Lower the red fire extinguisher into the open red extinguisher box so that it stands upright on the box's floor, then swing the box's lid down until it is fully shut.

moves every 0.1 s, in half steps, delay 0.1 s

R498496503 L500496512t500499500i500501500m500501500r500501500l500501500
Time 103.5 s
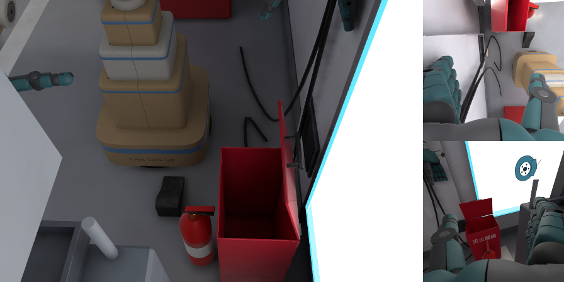C554 R401649376594508468467511406156t500404681i543593684m514593684r486593684l457593684e337652480 L550635436501600500400501505156t500597680i543407683m514407683r486407683l457407683e562562518

L495500508499498502500t500494500i500506500m500506500r500506500l500506500
L487506506495498504500t500488500i500512500m500512500r500512500l500512500
L471518500492494509500t500488500i500512500m500512500r500512500l500512500
L452530493489490517500t500489500i500511500m500511500r500511500l500511500
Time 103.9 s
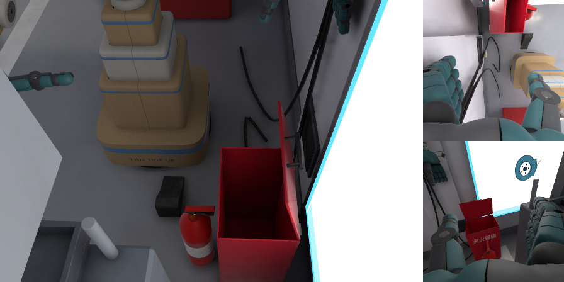C554 R401649377594508468467511406156t500404681i543593684m514593684r486593684l457593684e337652480 L546638435497600497400497503145t500588681i543417684m514417684r486417684l457417684e562563519

L433546486487486525500t500490499i500511500m500511500r500511500l500511500
L418554480484480532500t500490499i500511500m500511500r500511500l500511500
L404554479482476539500t500490500i500511500m500511500r500511500l500511500
L401546477484474544500t500489500i500511500m500511500r500511500l500511500
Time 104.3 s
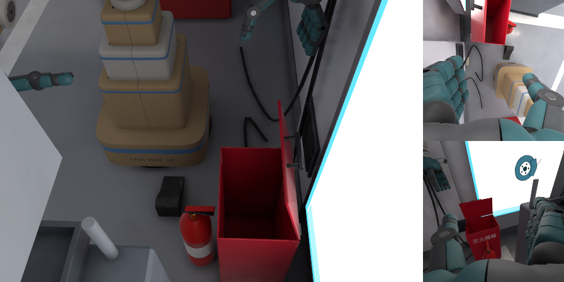C554 R401649376594508468467511406156t500404681i543593684m514593684r486593684l457593684e337652480 L525651428472594482406469488119t500575681i543431684m514431684r486431684l457431684e565576520

L401538477487472546500t500489500i500511500m500511500r500511500l500511500
L407530478489472547500t500489500i500511500m500511500r500511500l500511500
L414522478490472548500t500489500i500511500m500511500r500511500l500511500
L421514478493472548500t500489500i500511500m500511500r500511500l500511500
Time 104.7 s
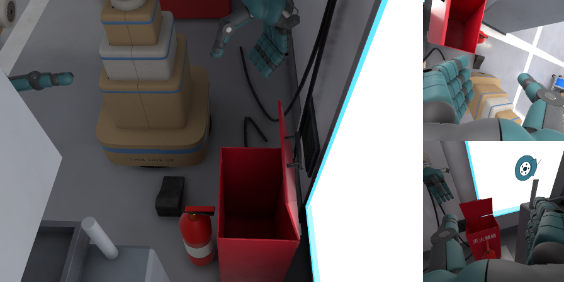C554 R401649376594508468467511406156t500404681i543593684m514593684r486593684l457593684e337652480 L507657423448580469424440475098t500566681i543442684m514442684r486442684l457442684e565597523

L429508478496472547500t500489500i500511500m500511500r500511500l500511500
L434504477497472548500t500489500i500512500m500512500r500512500l500512500
L442500475499472547500t500489500i500512500m500512500r500512500l500512500
L450496475500470548500t500489500i500505500m500505500r500505500l500505500
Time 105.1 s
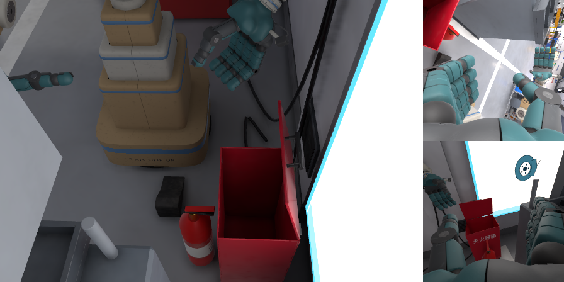C554 R401649376594508468467511406156t500404681i543593684m514593684r486593684l457593684e337652480 L492658416431557455456418463074t500555681i543455684m514455684r486455684l457455684e560617526

L455496474502470549500t500489500i500506500m500506500r500506500l500506500
L463496472503472547500t500499500i500501500m500501500r500501500l500501500
L469494471503472547500t500494499i500506499m500506499r500506499l500506499
L472494470505472548500t500497500i500502500m500502500r500502500l500502500
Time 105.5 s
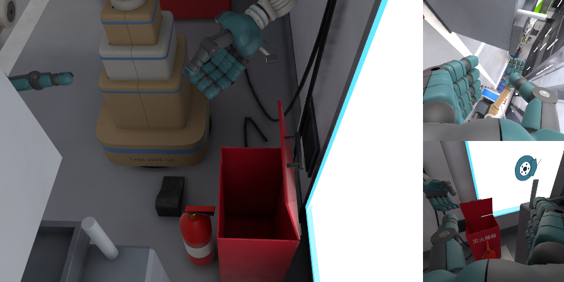C554 R401649376594508468467511406156t500404681i543593684m514593684r486593684l457593684e337652480 L483657409426531440498410456063t500548681i543459684m514459684r486459684l457459684e551636530

L477496469507472548500t500495500
L483498470509472546500t500497500i500501500m500501500r500501500l500501500
L488500471509472546500t500490498i500504499m500504499r500504499l500504499
L491504470509474546500t500497500i500500499m500500499r500500499l500500499
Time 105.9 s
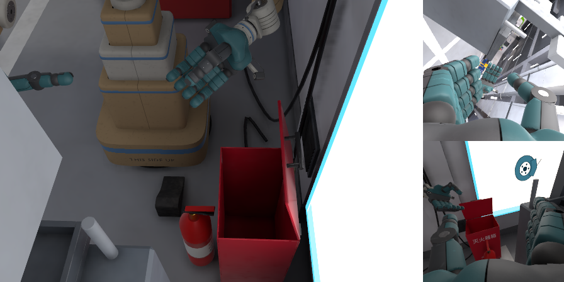C554 R401649377594508468467511406156t500404681i543593684m514593684r486593684l457593684e337652480 L479657401435506425544423455053t500542680i543463683m514463683r486463683l457463683e537651533

L493508470509474546500i500499500m500499500r500499500l500499500
L496510469510472547500
L498514470511474545500
L498518470513476546500
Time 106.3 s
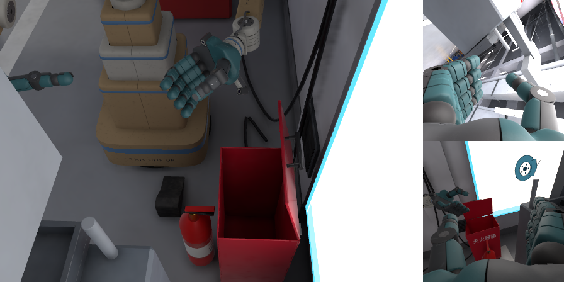C554 R401649376594508468467511406156t500404681i543593684m514593684r486593684l457593684e337652480 L478659394449493414574445461055t500542680i543461683m514461683r486461683l457461683e521663534

L500524471513476546500
L500528474515474547500
L500534474516474546500
L497536475516476546500
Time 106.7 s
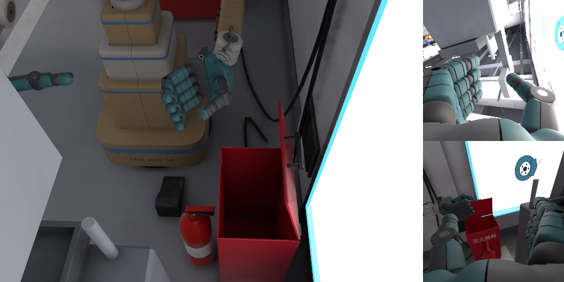C554 R401649376594508468467511406156t500404681i543593684m514593684r486593684l457593684e337652480 L479666387470488405594480472055t500542681i543461684m514461684r486461684l457461684e504670533

L496542476519478545500
L496548476520478546500
L494550480520478544500
L491552480521478542500
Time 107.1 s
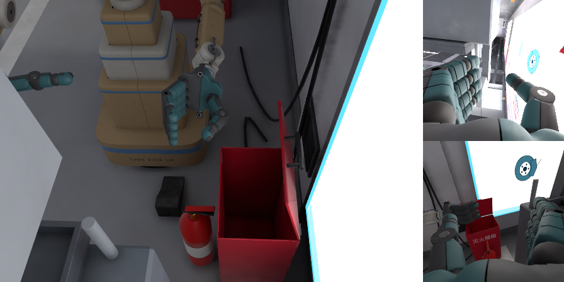C554 R401649376594508468467511406156t500404681i543593684m514593684r486593684l457593684e337652480 L478676381490495401598518489055t500542681i543461684m514461684r486461684l457461684e489673530

L492556483522480540500
L488562485523480541500
L487564487525478542500
L485566490527478543500
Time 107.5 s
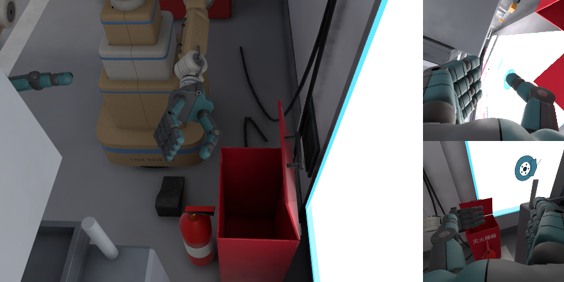C554 R401649376594508468467511406156t500404681i543593684m514593684r486593684l457593684e337652480 L476690377505511401587549510055t500542681i543461684m514461684r486461684l457461684e478674526

L483568494530480543500
L483568496532480539500
L484566499533480538500
L486566503534480539500
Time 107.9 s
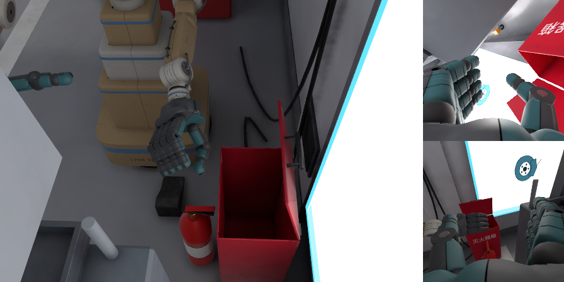C554 R401649376594508468467511406156t500404681i543593684m514593684r486593684l457593684e337652480 L473707376513537408564568536055t500542681i543461684m514461684r486461684l457461684e472673519

L491560506536480537500
L497556512538480534500
L504546517539480532500
L513538520542480531500
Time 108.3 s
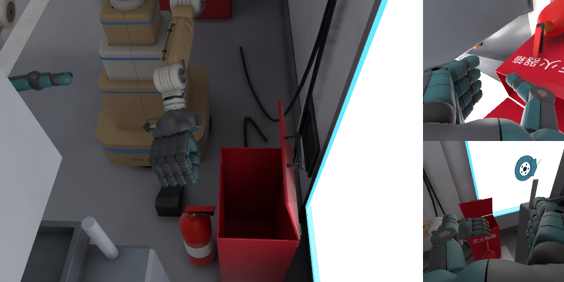C554 R401649376594508468467511406156t500404681i543593684m514593684r486593684l457593684e337652481 L472721378513564424536568564055t500542681i543461684m514461684r486461684l457461684e474672511

L519526519539482528500
L524514518535484523500
L525504516528486516500
L519496512518492509500
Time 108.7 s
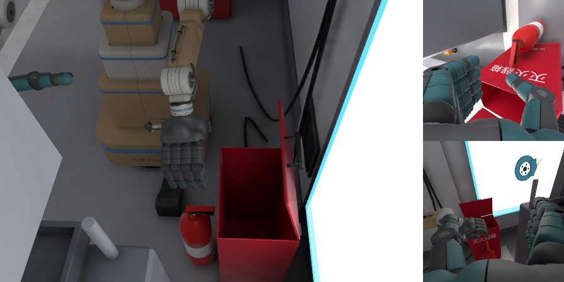C554 R401649376594508468467511406156t500404681i543593684m514593684r486593684l457593684e337652481 L476726383508584446515552584055t500542681i543461684m514461684r486461684l457461684e481669502

R501496503 L510494506509496504500
L505494503
L502496501
L502496501500500500500
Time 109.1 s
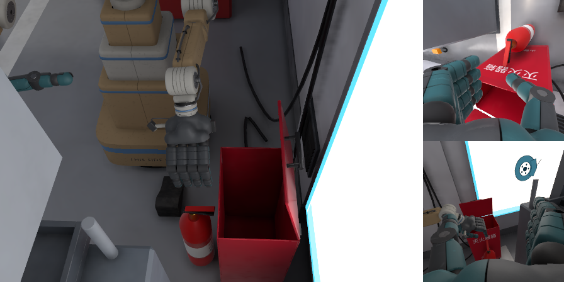C554 R401649376594508468467511406156t500404681i543593684m514593684r486593684l457593684e337652481 L477726383508585449513550585055t500542681i543461684m514461684r486461684l457461684e483668500

hold
L499496502
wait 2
L499494502
hold
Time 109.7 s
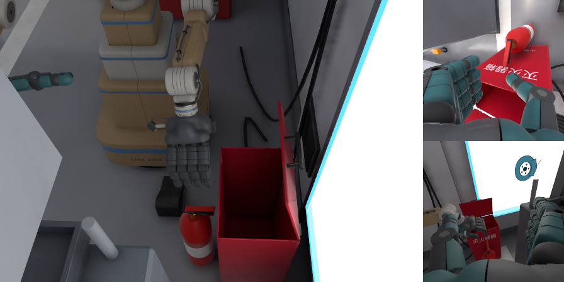C554 R401649376594508468467511406156t500404681i543593684m514593684r486593684l457593684e337652481 L477725383508586449513550586055t500542681i543461684m514461684r486461684l457461684e483668500

hold
hold
R501500503 L501500503
R501512503e503508492 L500510504e500510493
R501526503e501526491 L500526504e500528493
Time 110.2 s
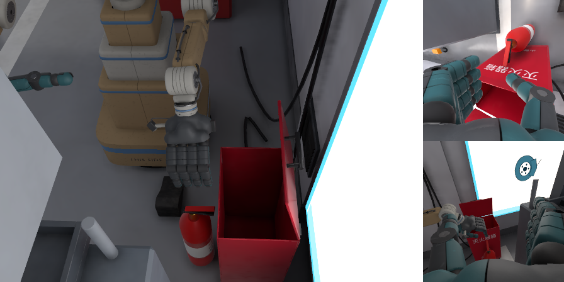C554 R401650376594508468467511406156t500404681i543593684m514593684r486593684l457593684e337653481 L477726383508585449513550585055t500542681i543461684m514461684r486461684l457461684e483669500

R499540502e501538491 L501542503e501540491
R499548502e501540491 L500548500500500500500e501540491
R501546503e503540492 L499546502e501540491
R501538503e501540491 L499538502e501540491
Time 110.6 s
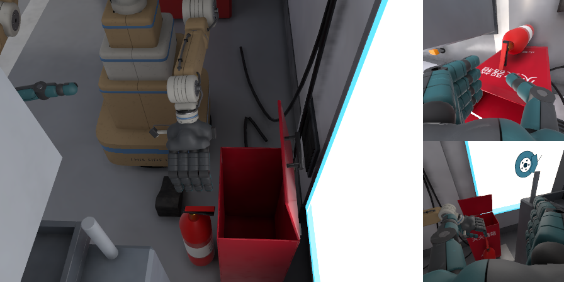C554 R401660376594508468467511406156t500404681i543593684m514593684r486593684l457593684e337663481 L477736384508586449513550586055t500542681i543461684m514461684r486461684l457461684e483679500

R501536503e501540491 L501536503e501540491
R501536503e500538493 L501534503e503540492
R501534503e500538493 L499534502e501538491
R501534503e498538492 L499536502e502540489
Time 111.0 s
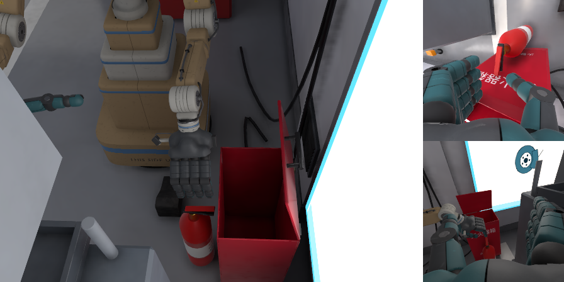C554 R401669376594508468467511406156t500404681i543593684m514593684r486593684l457593684e336673480 L477745384507586449513550586055t500542681i543461684m514461684r486461684l457461684e483688500

R499534502e498540492 L500534500e502540489
R499530502e498540492 L500530500e504540491
R501516503e497536491 L500518500e504538491
L500502500
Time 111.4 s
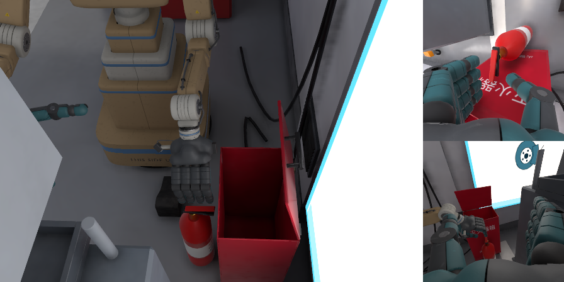C554 R401677376594508468467511406156t500404681i543593684m514593684r486593684l457593684e335683480 L477753384507586449513550586055t500542681i543461684m514461684r486461684l457461684e484698500

hold
hold
hold
hold
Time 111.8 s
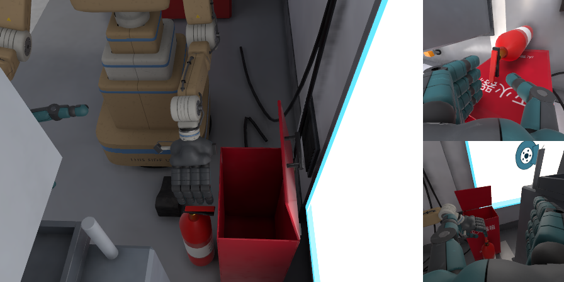C554 R401677376594508468467511406156t500404681i543593684m514593684r486593684l457593684e335683480 L477753383508586449513550586055t500542681i543461684m514461684r486461684l457461684e484698500

L502516494t500496500i500503500m500503500r500503500l500503500
L500534486t500495500i500505500m500505500r500505500l500505500
L500548478500498500500
L502556475t500497499i500501500m500501500r500501500l500501500
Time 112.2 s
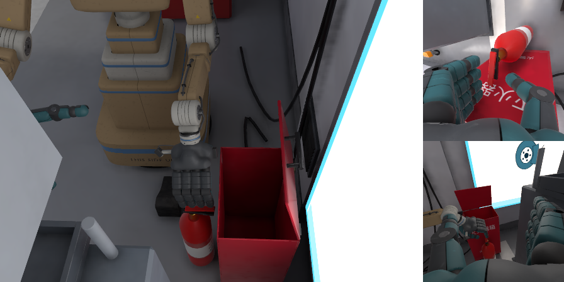C554 R401677376594508468467511406156t500404681i543593684m514593684r486593684l457593684e335683480 L477759381508586449513550586049t500539681i543464684m514464684r486464684l457464684e483697496

L504560479497498501500t500491498i500503499m500503499r500503499l500503499
L505556484t500497499i500501500m500501500r500501500l500501500
L506548490t500491498i500504499m500504499r500504499l500504499
L507538493t500498501i500504501m500504501r500504501l500504501
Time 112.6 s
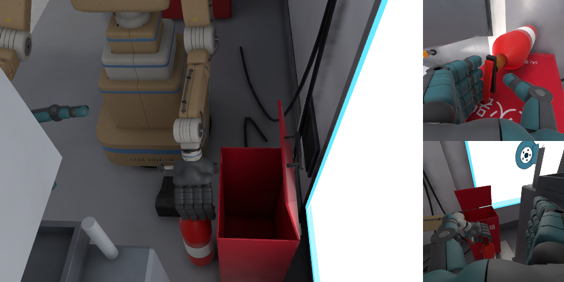C554 R401677376594508468467511406156t500404681i543593684m514593684r486593684l457593684e335683480 L478772376508586449512550586042t500534680i543466683m514466683r486466683l457466683e482695489

L504520498t500493501i500509500m500509500r500509500l500509500
Lt500491501i500511500m500511500r500511500l500511500
Lt500489501i500512500m500512500r500512500l500512500
Lt500496500i500505500m500505500r500505500l500499500
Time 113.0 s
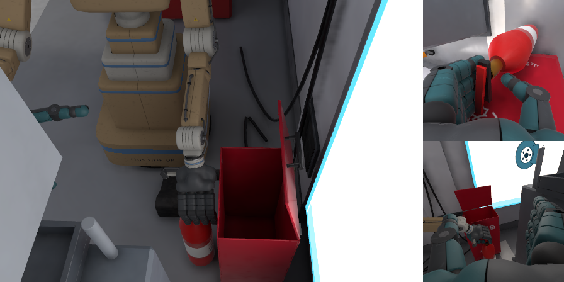C554 R401677376594508468467511406156t500404681i543593684m514593684r486593684l457593684e335683480 L478777375508585448513550585027t500528680i543475683m514475683r486475683l457475683e483694488

Lt500495500i500505500m500505500r500505500
Lt500495500i500505500m500505500r500505500
hold
Lt500495500
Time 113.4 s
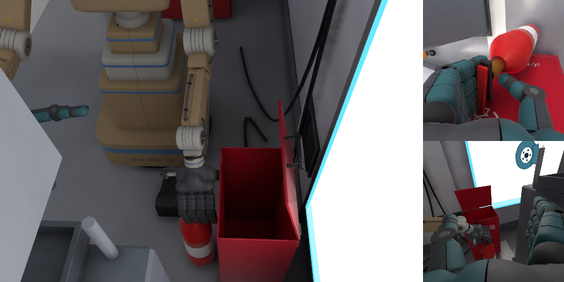C554 R401677376594508468467511406156t500404681i543593684m514593684r486593684l457593684e335683480 L478777375508585448513551585017t500521680i543478684m514479684r486479684l457478684e483694488

Lt500495500i500506500m500506500r500506500
Lt500495500
Lt500495500i500506500m500506500r500506500
Lt500495500i500507499m500507499r500507499
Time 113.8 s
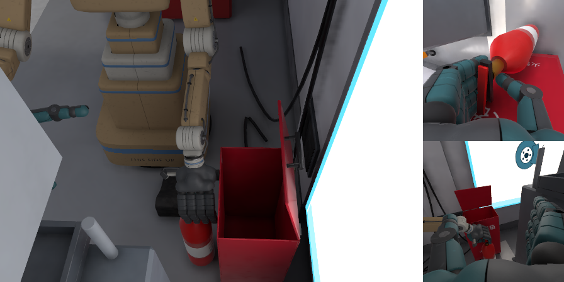C554 R401677376594508468467511406156t500404681i543593684m514593684r486593684l457593684e335683480 L478776375508585448513551585012t500517680i543480684m514480684r486480684l457480684e483694488

Lt500495500
Lt500495500
hold
hold
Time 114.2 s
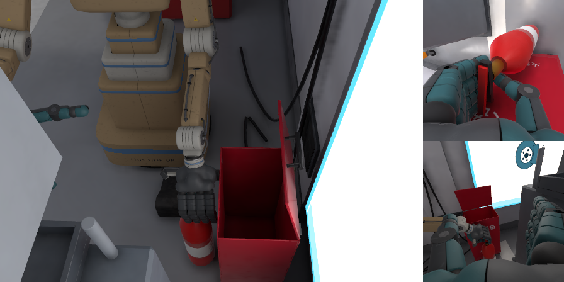C554 R401677376594508468467511406156t500404681i543593684m514593684r486593684l457593684e335683480 L478777375508585448513551585006t500512680i543481684m514481684r486481684l457481684e483694488

hold
Lt500497499i500502499m500502499r500502499l500502499
Lt500491496i500505498m500505498r500505498l500505498
Lt500483492i500509497m500509497r500509497l500509497
Lt500480488i500511496m500511496r500511496l500511496
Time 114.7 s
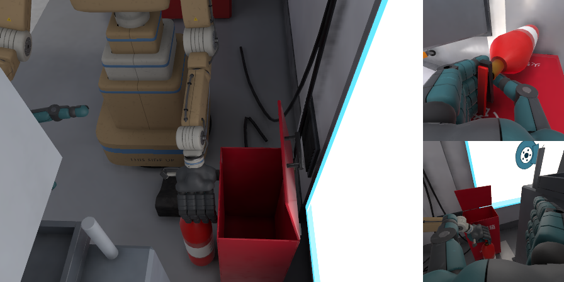C554 R401677376594508468467511406156t500404681i543593684m514593684r486593684l457593684e335683480 L478777375508585448513550585000t500507679i543482683m514482683r486482683l457482683e483694488

Lt500484491
Lt500487492i500508497m500508497r500508497l500508497
Lt500488494
hold
Ll500507498
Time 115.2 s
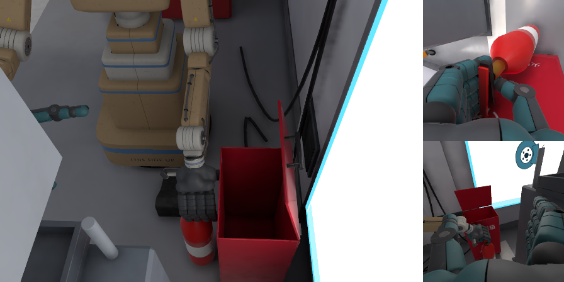C554 R401677376594508468467511406156t500404681i543593684m514593684r486593684l457593684e335683480 L478777375508585448512551585000t500501676i543486682m514486682r486486682l457486682e483694488

L497498505t500488493i500507498
L484492506502500501500
L471484508502502504500
L457472508501504506500t500487493
L451456506501504506500
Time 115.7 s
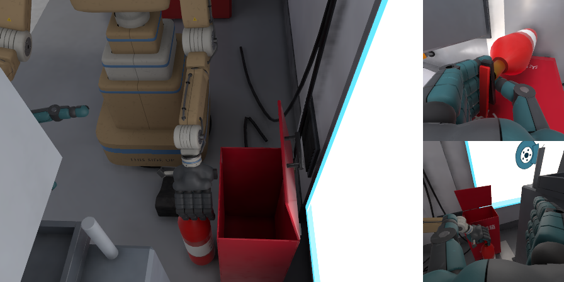C554 R401677376594508468467511406156t500404681i543593684m514593684r486593684l457593684e335683480 L474775377505586450512549586000t500502676i543487682m514487682r486487682l457487682e481695490

L453432503503506507500
L458398499505506508500
L463380495505506508500t500482490
L466376497506506509500
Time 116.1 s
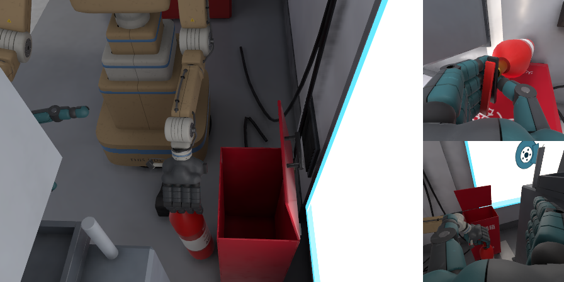C554 R401677376594508468467511406156t500404681i543593684m514593684r486593684l457593684e335683480 L465763378500588453512547588000t500507679i543488682m514488682r486488682l457488682e478696492

L475402498507504507500
L481422493504504505500
L487448494
hold
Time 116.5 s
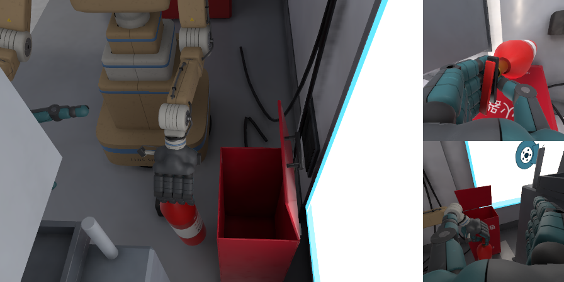C554 R401677376594508468467511406156t500404681i543593684m514593684r486593684l457593684e335683480 L462753379496590457513544589000t500507679i543488682m514488682r486488682l457488682e478695491

hold
hold
L498472499
R498490503 L497470501
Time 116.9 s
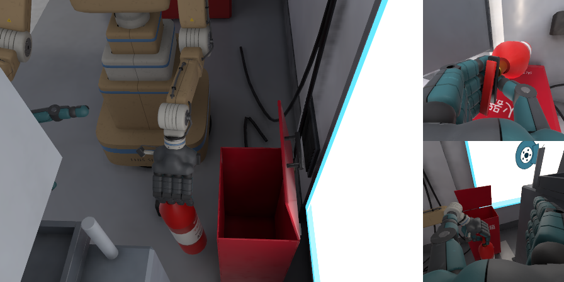C554 R401677376594508468467511406156t500404681i543593684m514593684r486593684l457593684e335683480 L462752378496589455513545589000t500507680i543488682m514488682r486488682l457488682e478695490

R498482503e505480489 L497460501502500501500e503478481
R498474503e506468490 L497448501e502466482
R500466504e506460490 L497440498e501458479
R500462504e506454490 L497436501e501452479
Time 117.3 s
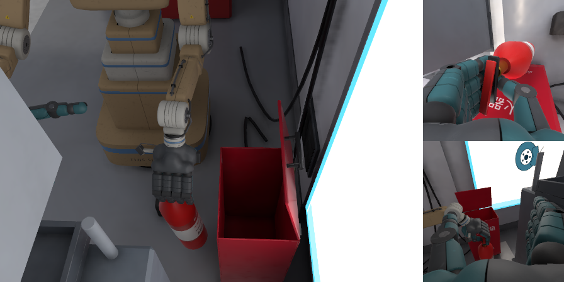C554 R401672376594508468467511406156t500404681i543593684m514593684r486593684l457593684e335679480 L461748378495589456513545589000t500507680i543488682m514488682r486488682l457488682e478691490

R498454503e506448490 L498430499e500448481
R500448504e505446489 L498422499e500446481
R500448504e505446489 L497422501e500448481
R500454504e508448488 L497430501e500448481
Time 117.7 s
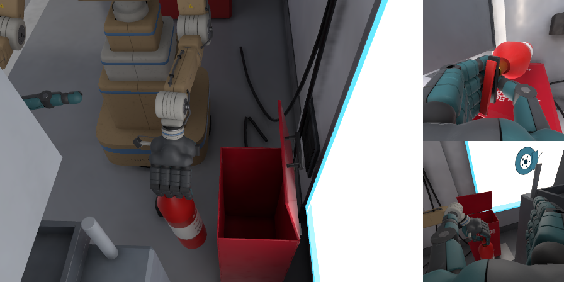C554 R401662376594508468467511406156t500404681i543593684m514593684r486593684l457593684e336669480 L462737378496589455513545588000t500507680i543488682m514488682r486488682l457488682e478681490

R498458503e506448490 L496434502504500500500e500448481
R498458503e506448490 L498436503e502448482
R498454503e508448488 L497430501e501448484
R500456504e508448488 L497432501e501450484
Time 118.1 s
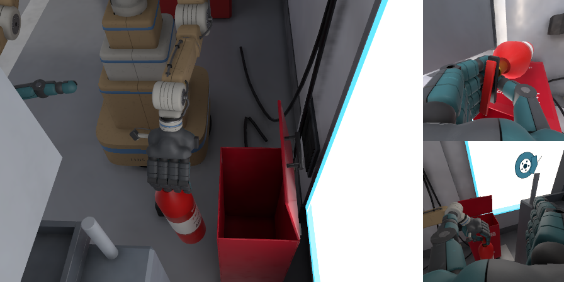C554 R401653376594508468467511406156t500404681i543593684m514593684r486593684l457593684e336659481 L462729378496590456513544589000t500507680i543488682m514488682r486488682l457488682e478671490

R500456504e508450488 L497432501e501450484
R498458503e506450487 L497434501e501450484
R498458503e506450487 L497434501e501450484
R498460503e508450488 L497434501e501450484
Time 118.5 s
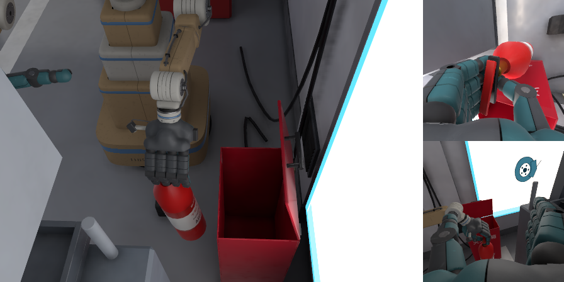C554 R401644376594508468467511406156t500404681i543593684m514593684r486593684l457593684e336650481 L462720378496590456513544589000t500507680i543488682m514488682r486488682l457488682e478662490

R500458504e506450487 L497434501e501450484
R500458504e506450487 L496434502e501452484
R498458503e506450487 L498436503e501452484
R498462503e506450487 L499438502e502450482
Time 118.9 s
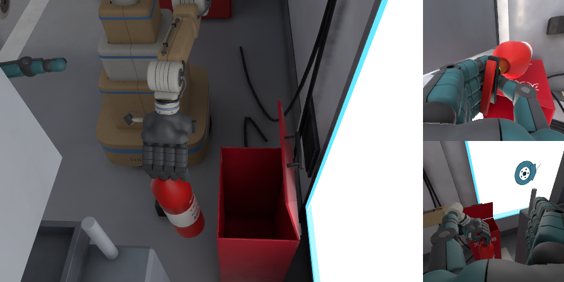C554 R401636376594508468467511406156t500404681i543593684m514593684r486593684l457593684e337641481 L461712378495590456513544589000t500507680i543488682m514488682r486488682l457488682e478654490

R498460503e506450487 L497434501e502450482
R497462505e505452489 L497436501e502452482
R497462505e505452489 L497436501e501452484
R500458504e506450487 L497434501e501450484
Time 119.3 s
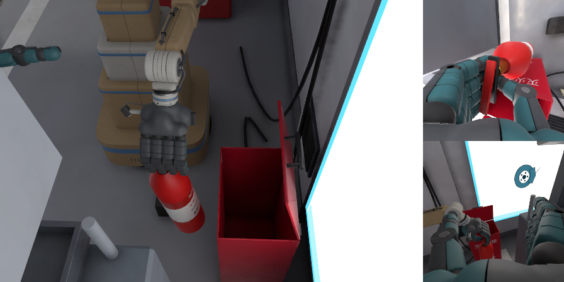C554 R401629376594508468467511406156t500404681i543593684m514593684r486593684l457593684e337633481 L462704378496590456513544589000t500508680i543488682m514488682r486488682l457488682e478645490

R500456504e506448487 L497434501e502450482
R500456504e504448486 L496432502e502450482
R497458505e504448486 L498434503e502450482
R498458503e504448486 L497432501e500450481
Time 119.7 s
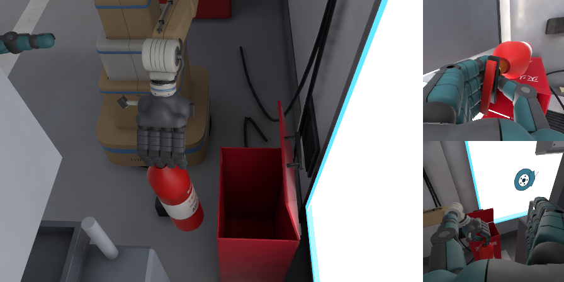C554 R401620376594508468467511406156t500404681i543593684m514593684r486593684l457593684e337624481 L462696378495590456513544589000t500507680i543488682m514488682r486488682l457488682e478636491

R498458503e504450486 L499434502504500500500e500450481
R500462504e506452487 L497436501e500452481
R498462506e506452487 L497438501e501454484
R498460506e504450486 L496436502e501452484
